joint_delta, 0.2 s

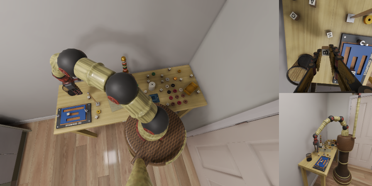R joints -9 43 36 59 0 43 -50, 715 105 138, -2 0 -100, -85 52 1, 21. Torso joints 545. Camera 20 145 1068, 26 -34 -90, -79 -62 1

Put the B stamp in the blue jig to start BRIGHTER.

R456518480477501522574492
